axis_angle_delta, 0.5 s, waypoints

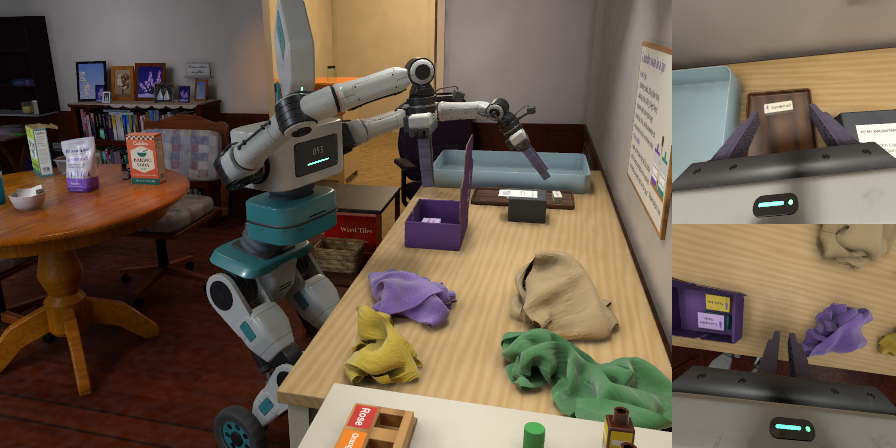R 557 -98 232, 9 3 -100, 33 -94 0, 16. L 605 624 108, 57 23 -79, 38 -92 0, 93. Base. Camera 1245 -1409 609, -56 76 -31, 81 59 -3

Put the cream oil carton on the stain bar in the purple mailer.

right position: 0.0 0.0 0.0; rotation: 0.24 0.97 -0.04 0.1
left position: 3.7 3.2 0.0; rotation: 0.43 -0.88 0.19 2.4
base: 0.0 0.0 0.0
